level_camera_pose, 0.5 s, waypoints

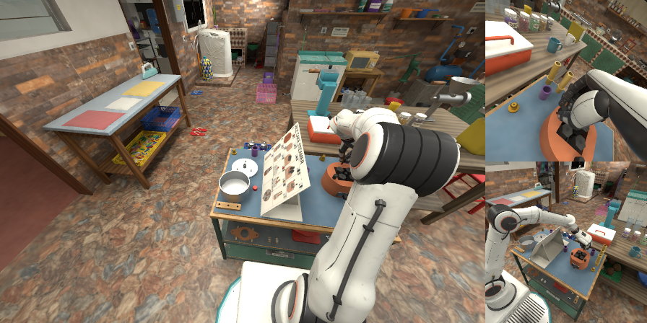R 527 575 600, 4 99 12, 100 -5 9, 7, tips 22 52 177, 34 83 178, 9 78 177, -14 61 79, -31 59 73. Base. Camera 730, 0 71 71, 100 0 0
R632644400504599512600495509007t500500500i500500500m500500500r500500500l500500500 B500500500

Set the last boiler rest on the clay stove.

R632647401504599509600496509000t502512496i499490497m500497499l501499501
